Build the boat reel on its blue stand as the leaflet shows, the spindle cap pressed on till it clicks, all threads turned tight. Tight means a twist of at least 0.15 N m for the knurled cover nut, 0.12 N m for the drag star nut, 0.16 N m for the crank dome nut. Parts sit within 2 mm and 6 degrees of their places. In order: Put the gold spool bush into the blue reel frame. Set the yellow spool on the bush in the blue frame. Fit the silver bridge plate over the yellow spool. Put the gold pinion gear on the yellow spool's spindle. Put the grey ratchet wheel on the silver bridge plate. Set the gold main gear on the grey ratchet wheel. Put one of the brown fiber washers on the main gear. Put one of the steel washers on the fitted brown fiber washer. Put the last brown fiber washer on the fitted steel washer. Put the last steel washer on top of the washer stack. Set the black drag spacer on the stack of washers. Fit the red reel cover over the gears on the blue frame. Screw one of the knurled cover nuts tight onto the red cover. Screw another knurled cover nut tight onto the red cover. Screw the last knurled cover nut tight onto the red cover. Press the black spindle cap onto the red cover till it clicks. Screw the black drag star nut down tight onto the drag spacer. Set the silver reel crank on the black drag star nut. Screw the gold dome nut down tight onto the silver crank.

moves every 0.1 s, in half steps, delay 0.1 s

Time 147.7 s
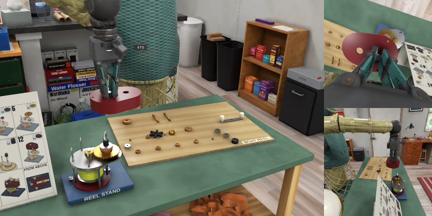C525 R462589465501600500408501460014e384523556

R452544436496498502500
R467556454
R482550475
R494534492
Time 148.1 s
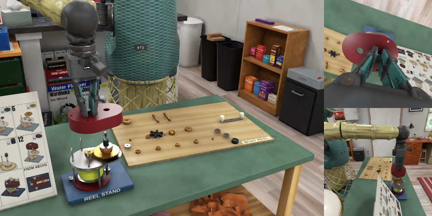C525 R450599450500600500409500459014e386532552

R500516500
R503504501500500500500
hold
hold
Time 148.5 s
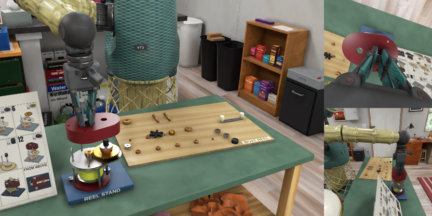C525 R450602449500600499409499459014e386533552

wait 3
R501498502
hold
R501498502
hold
hold
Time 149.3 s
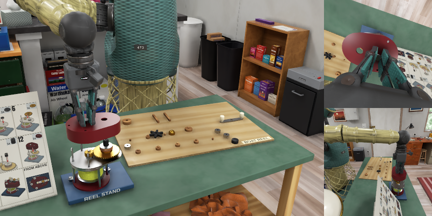C525 R450602450500600499409499459014e386533552

R501500502e496508497
R502502504500498500500
R501504502
R501506502
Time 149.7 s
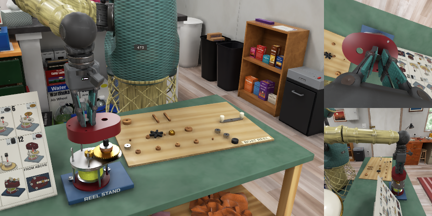C525 R450603450500600499409499458014e385534551

R501510502
R500510500
R500510500
R503510501
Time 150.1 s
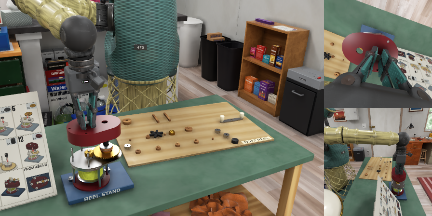C525 R450605450500600499409499458014e385535551

R503510501
R500510500
R500510500
R500510500
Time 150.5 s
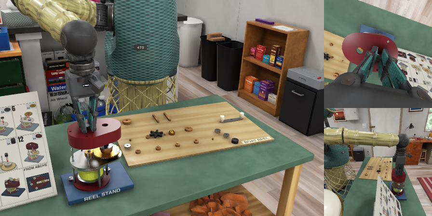C525 R450608450500600499409499458014e385535551

R501510502
R501510502
R500510500
R500510500
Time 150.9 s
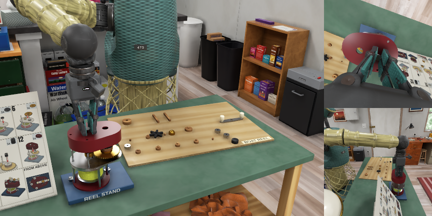C525 R450610450500600499409499458014e385536551

R501510502
R501510502
R500510500
R502510499
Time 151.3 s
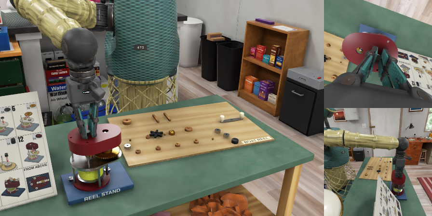C525 R450612450500600499409499458014e385537550

R502510499
R500508500
R500508500e496510497
R500510500
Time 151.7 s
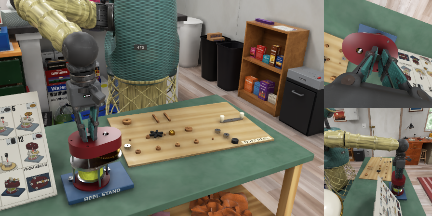C525 R450614450500600499409499458014e385538550

R501512502
R501510502
R501508502
R501510502
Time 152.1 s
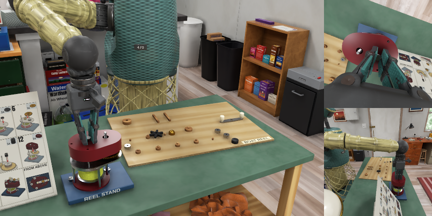C525 R450617450500600499409499458014e385539550

R500512500
R500510500
R503510501
R503510501
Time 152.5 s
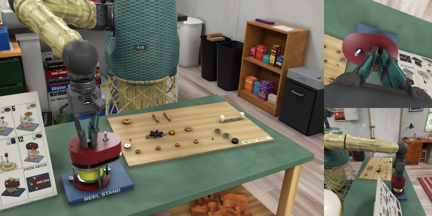C525 R450619450500600499409499458014e385541549

R500510500
R500510500
R501508502
hold
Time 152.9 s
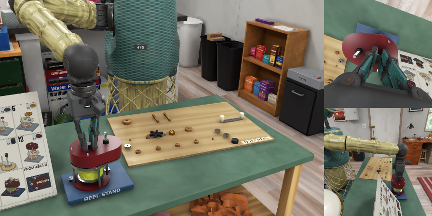C525 R450622450500600499409499458014e385541549

hold
R502498499500500500510
R502498499500500500509
hold
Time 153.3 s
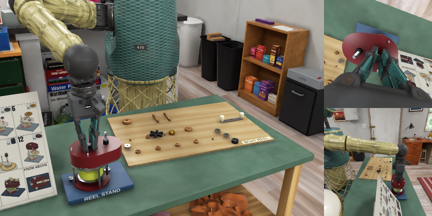C525 R450622450500600499409499458018e385541549

hold
R499498503
R501488502
R500474500e499494503
R500450500500498500500e500484504
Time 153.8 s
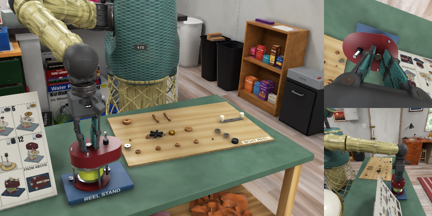C525 R450621450500600499409499458023e385541549

R502432504500494500500e498472510
R511420523500482500500e493462512
R523430544500470500503e484462517
R532470567501466502500e474472519
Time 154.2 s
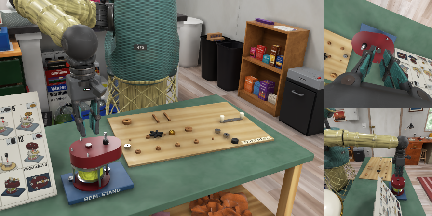C525 R451606453500600499414499450023e383533553

R538512580503464501500e470486516
R539542581502464499500e469500510
R539552577502466499500e473506508
R537560578502466499500e478514504
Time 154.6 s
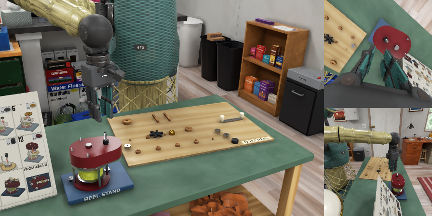C525 R458608467499600499428499431026e378531555

R536564576502464499503e482520500
R534566572502464499500e486522498
R533568569502466499500e491526495
R531574565502466499500e495528494
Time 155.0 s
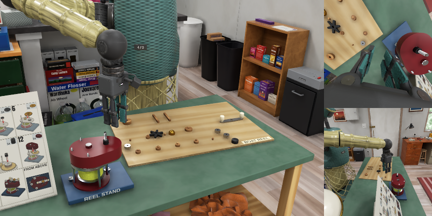C525 R467623485500600499451499413029e374536555

R529576557500466500500e499534489
R522576547500468500500
R516572534502472499500
R509554520502480499500
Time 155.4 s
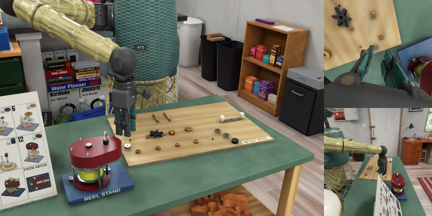C525 R472637495500600499471499404029e374541553

R503534507500488500500
R501514502
hold
hold
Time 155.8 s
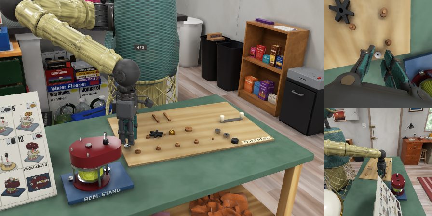C525 R473646498500600500481500402029e375545552

R497506499e494510501
R496516500
R496526500
R498528501
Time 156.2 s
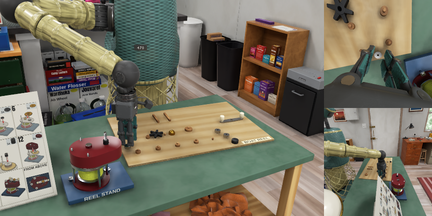C525 R473648498500600500481500402029e375547552

R500522500
R500514500
R500506500499500498500
hold
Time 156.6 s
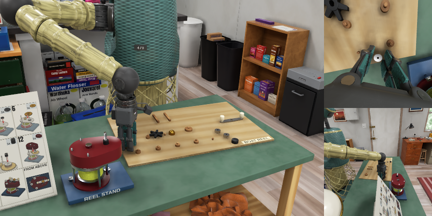C525 R473652498500600500481500402029e375548551

hold
R500500500500500500479
hold
hold
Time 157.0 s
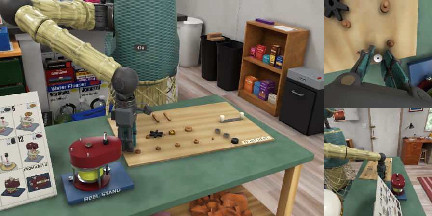C525 R473652498501600499481500402029e375548551

hold
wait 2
R501488502
R500474500500496500500e493494503
R497448495500482500500e490484507
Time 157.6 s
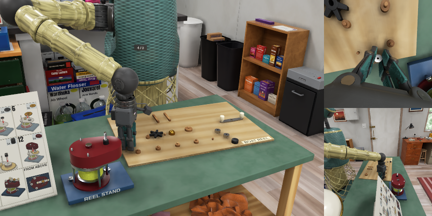C525 R473652498501600500481500402017e375548551

R491430486500464500500e487476510
R481418474501446502500e484474514
R470416461501436502500e482482513
R463418449500432500500e481488511
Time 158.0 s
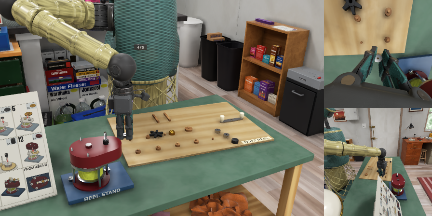C525 R469636494500600500512500401017e370543554

R457424443500430500500e485488510
R456430439498430501500e490492507
R455434437498430501500e494494505
R451438435499430503500e496500502
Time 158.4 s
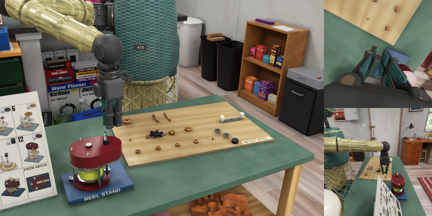C525 R461621483500600500554500416017e368541556

R450442431498430501500
R447458426498432501500
R445476426498432501500
R457514441499436503500e508528489
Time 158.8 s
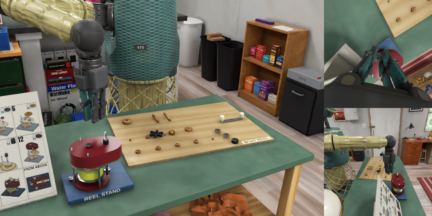C525 R450609468500600500588500453017e368541556

R472546460499444503500e504540489
R488550479498460501500
R497532493498476501500
R500514500498488501500
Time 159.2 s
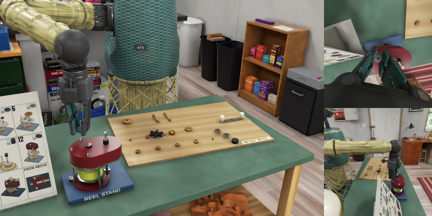C525 R443616459500600500600500492017e369548554

hold
hold
R501500502
hold
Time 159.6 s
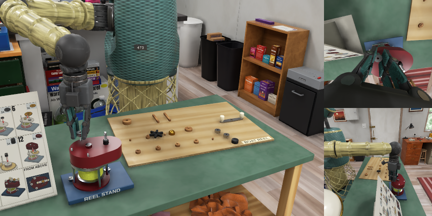C525 R443618459499600499600501497017e369549553

R501500502
R501504502502502499500
R499506503
R501508502
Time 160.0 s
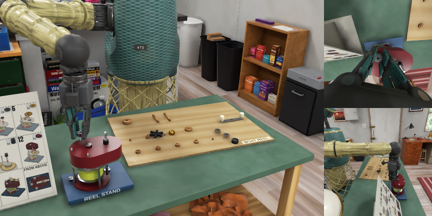C525 R443618459499600499600501497017e369549553

R500506500
R500504500
R500504500
R501504502
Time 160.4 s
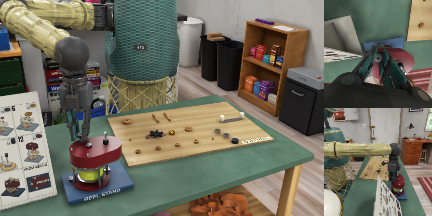C525 R442619459500600500600500496017e369549553

R503504501
R503504501
R503506501
R501504502
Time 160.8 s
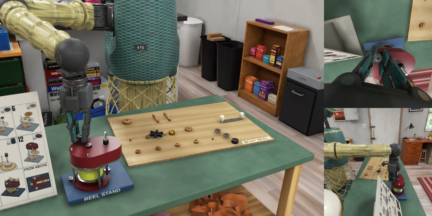C525 R442621459499600500600501496017e369550553

R501508502
R501510502
R500500500
hold
R501500502
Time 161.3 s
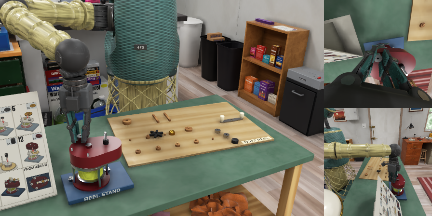C525 R442621459500600500600500496017e369550553

hold
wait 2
R503500501500514500500
R503500501500534500500
R503500501500564500500e501494502
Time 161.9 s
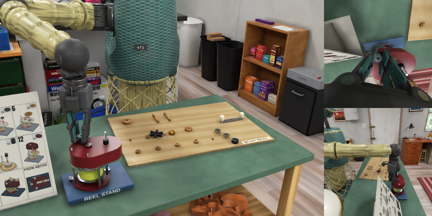C525 R442621459500600500599500489017e369549553

R501500502500588500500
R501500502500600500500e503490501
R501500502500602500500
R501500502500604500500e505484502
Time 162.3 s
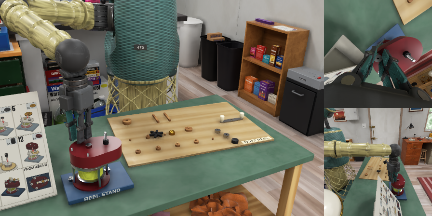C525 R443621459500600500572500431017e370546554

R501500502500604500500
R501500502500602500500e504486503
R501500502500602500500
R501500502500602500500e505486502
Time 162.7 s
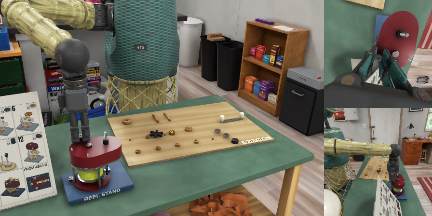C525 R443621459500600499505499400017e371543554

R499500503500604500500
R499500503500604500500e506480504
R500500504500606500500e509482500
R500500504500608500500
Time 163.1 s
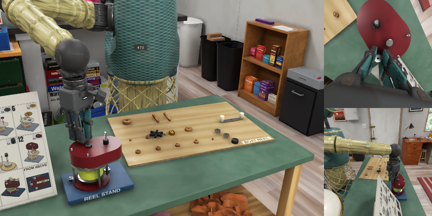C525 R443621459500600499434499425017e373539554

R500500504502608499500e510480502
R500500504502608499500
R500500504502608499500e511478504
R500502504502608499500e512480503
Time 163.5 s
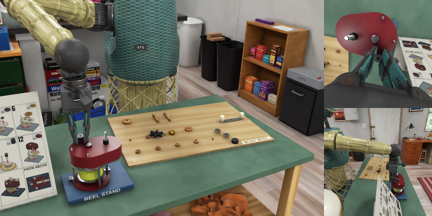C525 R443621458500600499400500496017e375534555

R502502504502608499500e514480502
R502502504503608501500
R502502504502608499500e517476503
R502502504500608500500
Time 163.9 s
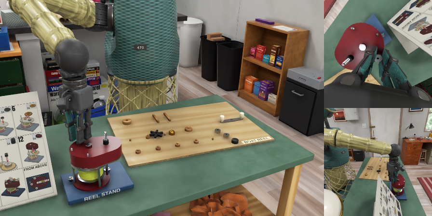C525 R442621458500600499421500561017e378530555

R502502504500608500500e520474504
R502502504500608500500
R502502504502608499500e524474504
R502502504502598499500
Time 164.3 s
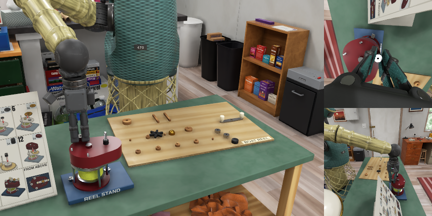C525 R442621459500600499499501600017e384522557

R502502504500582500500e520478504
R502502504500556500500
R502502504500526500500
hold
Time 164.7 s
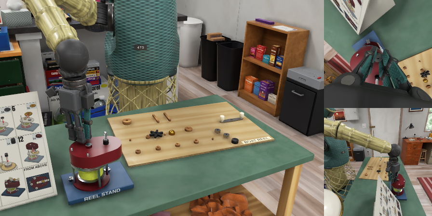C525 R442621459500600499549501587017e387519557

hold
R500498500500500500500
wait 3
R501500502500500500510
R501500502500500500507
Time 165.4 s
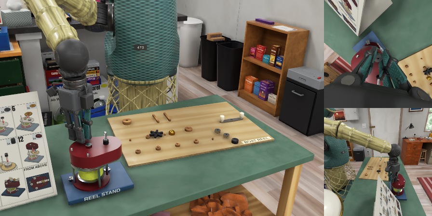C525 R442621459500600499550501586017e388519557

hold
hold
R500498500500498500500
R500500500500486500500
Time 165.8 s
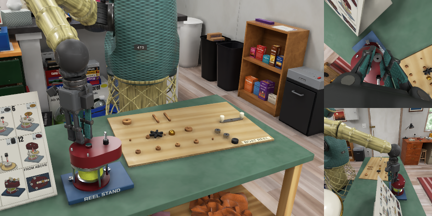C525 R442621459500600499550501586024e387519557

R501500502500470500500
R501502502501442502500e485518496
R503500501501412502500
R503502501502396499500e473532495
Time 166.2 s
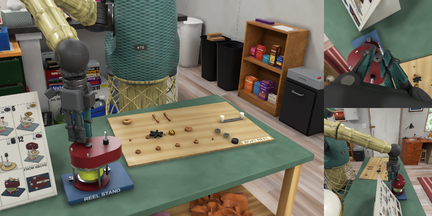C525 R443621459499600499510501599024e385522557

R502500499502392499500
R500500500500392500500e475532494
R501498502500392500500
R500498500500392500500e477528498
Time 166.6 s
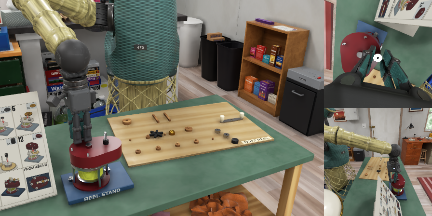C525 R443621459499600500444500583024e381527556

R502500499500392500500
R500502500500392500500e481526498
R501500502500392500500
R501500502500392500500e483528497
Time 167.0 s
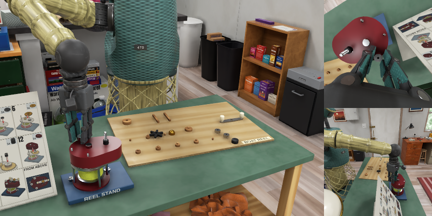C525 R442621459500600499401500517024e377532555

R503498501500392500500
R500500500500394500500e488524497
R500498500500394500500
R500500500500396500500e490520498
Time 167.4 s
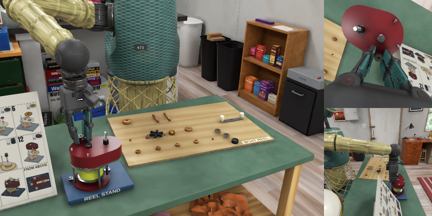C525 R442621459500600499419500441024e373537555

R503500501500398500500e491524495
R502500499500398500500
R500500500500396500500e493516499
R501500502500396500500e492520497
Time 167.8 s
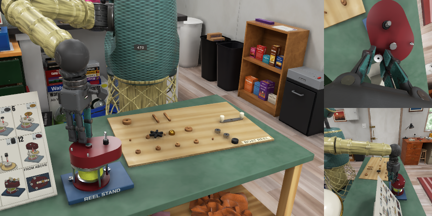C525 R443621459500600500483500401024e372542554

R501500502500398500500
R500498500500398500500e493518499
R500500500498396501500
R500500500500396500500e496516497
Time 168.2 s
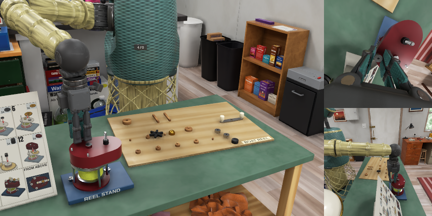C525 R442621459500600500564500423024e370546554

R502498499500398500500
R503500501500398500500e496516497
R503500501500396500500
R500500500500404500500e496518497
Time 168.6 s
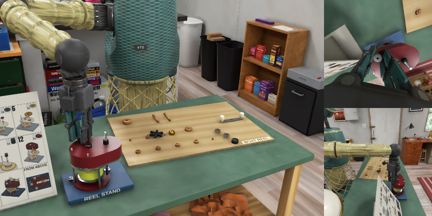C525 R443621459500600500599500489024e369549553

R500498500500428500500
R501500502500454500500
R501498502500478500500
hold
